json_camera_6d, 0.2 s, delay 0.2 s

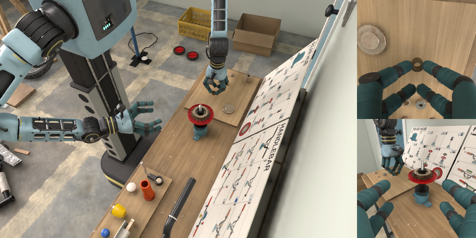R -89 -11 932, 93 -22 31, 37 73 -58, 70, tips 19 -43 131, 19 43 131, -19 43 131, -19 -43 131. L 162 -133 1137, 6 60 79, -91 -30 30, 12, tips 19 15 131, 19 -13 131, -19 -8 128, -19 8 128. Base. Camera 905, -7 -60 -80
{"right": {"position": [-0.089, -0.011, 0.932], "rotation": [0.100, -0.646, -0.756, 0.366, 0.731, -0.576], "gripper": 0.070, "thumb": [0.019, -0.043, 0.131], "index": [0.019, 0.043, 0.131], "middle": [-0.019, 0.043, 0.131], "ring": [-0.019, -0.043, 0.131]}, "left": {"position": [0.162, -0.133, 1.137], "rotation": [-0.416, 0.739, -0.530, -0.907, -0.298, 0.296], "gripper": 0.012, "thumb": [0.019, 0.015, 0.131], "index": [0.019, -0.013, 0.131], "middle": [-0.019, -0.008, 0.128], "ring": [-0.019, 0.008, 0.128]}, "base": [0.000, 0.000, 0.000]}

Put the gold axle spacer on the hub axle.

{"right": {"position": [-0.089, -0.011, 0.931], "rotation": [0.100, -0.646, -0.757, 0.366, 0.731, -0.576], "gripper": 0.070, "thumb": [0.019, -0.043, 0.131], "index": [0.019, 0.043, 0.131], "middle": [-0.019, 0.044, 0.131], "ring": [-0.019, -0.043, 0.131]}, "left": {"position": [0.118, -0.119, 1.010], "rotation": [-0.417, 0.740, -0.527, -0.907, -0.302, 0.294], "gripper": 0.000, "thumb": [0.019, 0.010, 0.129], "index": [0.019, -0.006, 0.128], "middle": [-0.019, -0.008, 0.128], "ring": [-0.019, 0.007, 0.128]}, "base": [0.000, 0.000, 0.000]}
